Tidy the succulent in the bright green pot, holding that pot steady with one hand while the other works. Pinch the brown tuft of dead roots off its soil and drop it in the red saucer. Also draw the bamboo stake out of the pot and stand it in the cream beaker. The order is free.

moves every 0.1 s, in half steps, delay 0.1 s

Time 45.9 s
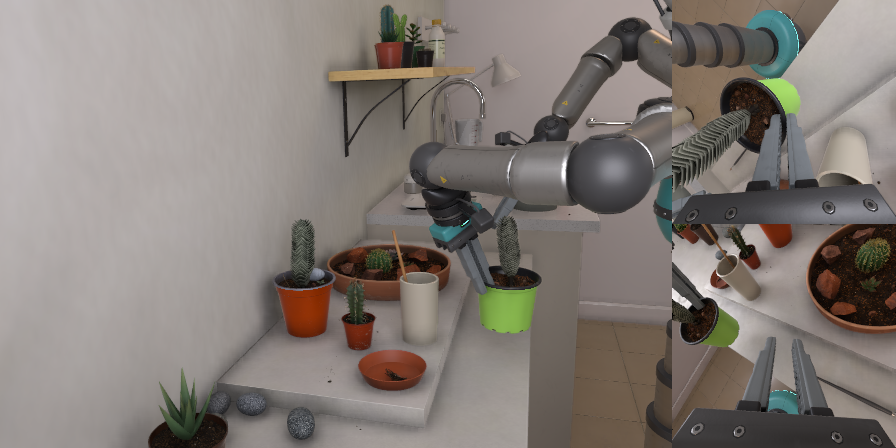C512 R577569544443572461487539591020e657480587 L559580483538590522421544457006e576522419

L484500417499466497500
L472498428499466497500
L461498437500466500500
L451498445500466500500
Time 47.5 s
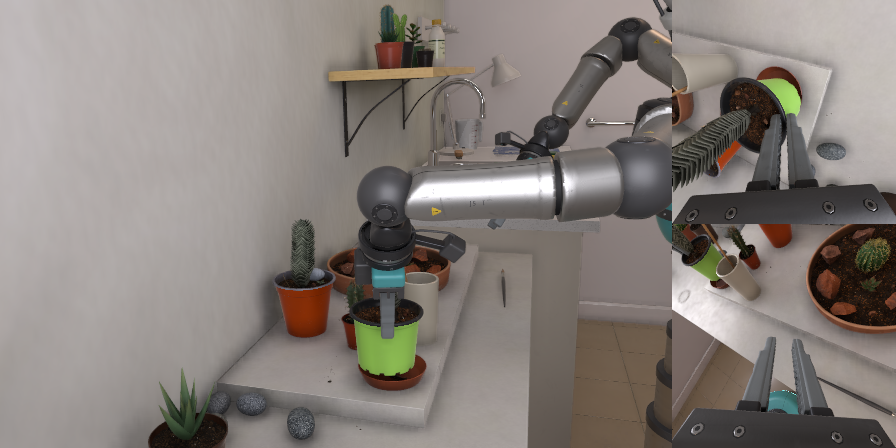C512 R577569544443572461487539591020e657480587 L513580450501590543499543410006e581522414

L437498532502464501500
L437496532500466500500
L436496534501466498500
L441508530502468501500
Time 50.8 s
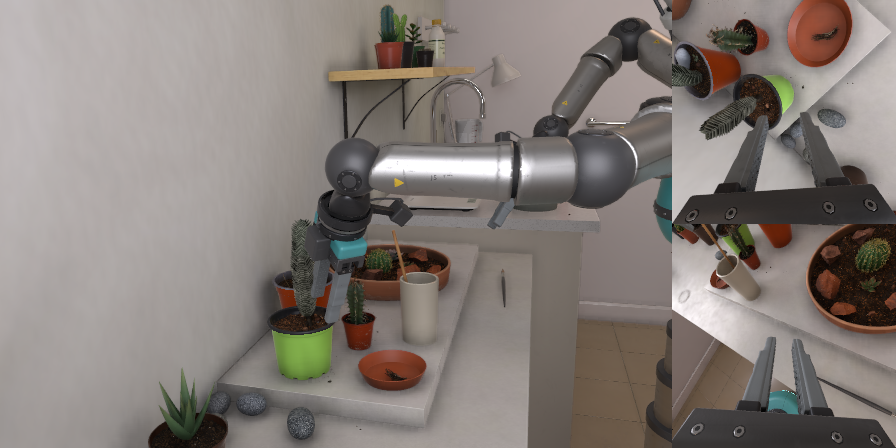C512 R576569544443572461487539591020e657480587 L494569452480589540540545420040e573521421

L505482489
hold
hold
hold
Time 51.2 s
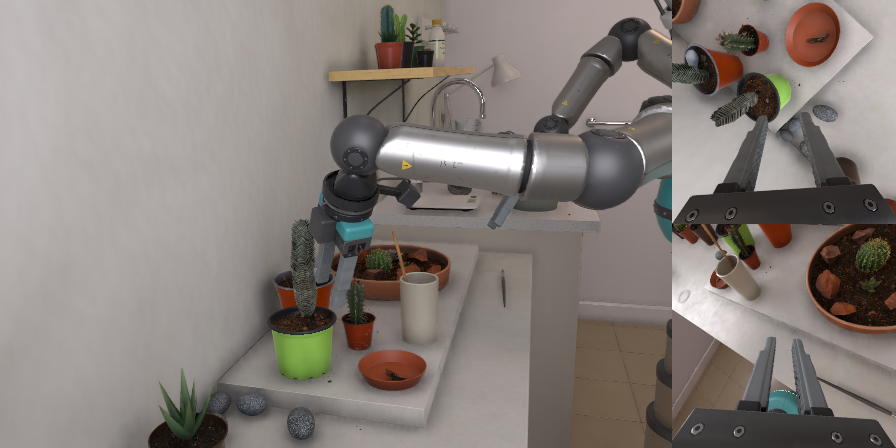C512 R576569544443572461487539591020e657480587 L495565450480590540540544420040e574521420

hold
hold
L500500500
hold
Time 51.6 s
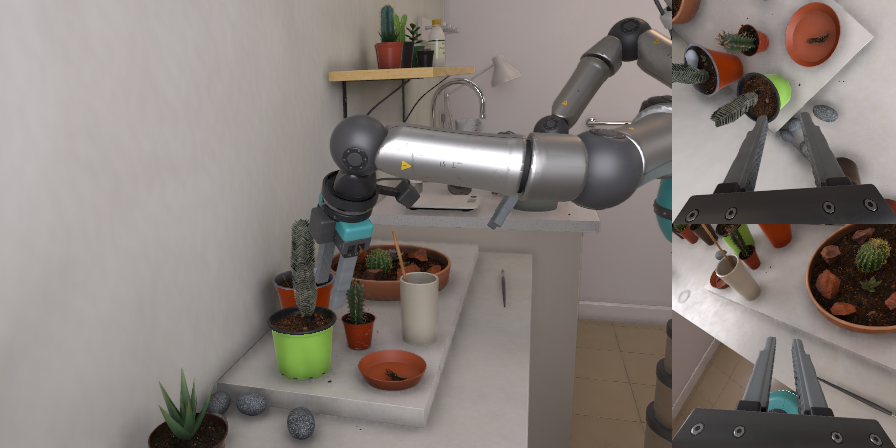C512 R576569544443572461487539591020e657480587 L495565450480590540540544420040e574521420

hold
hold
hold
hold
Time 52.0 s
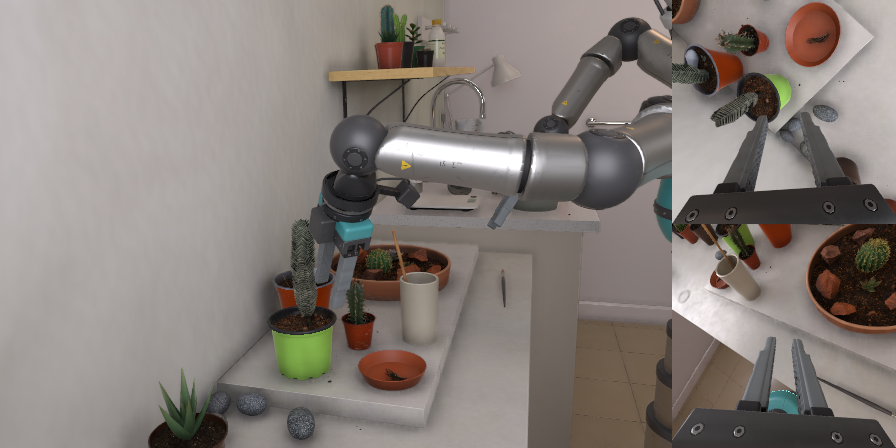C512 R576569544443572461487539591020e657480587 L495565450481590540540544420040e574521420

done
